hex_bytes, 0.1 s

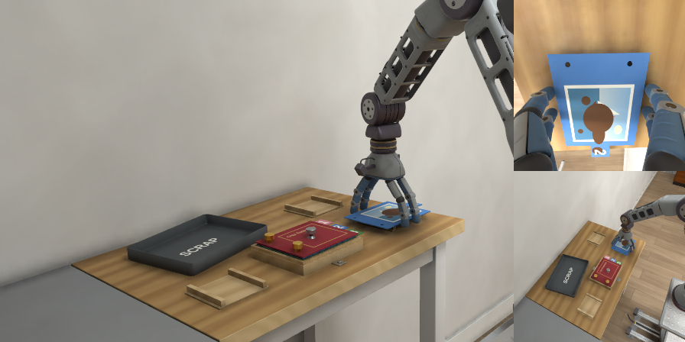R 270 470 1420, 0 100 0, -66 0 75, 126, tips 18 -71 146, 18 75 146, -18 76 145, -18 -76 145. Base. Camera 492, -1 24 97, 100 6 0

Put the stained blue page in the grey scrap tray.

8008008008008008001508008117F48007CF7F08007D17F88008237F8800800800
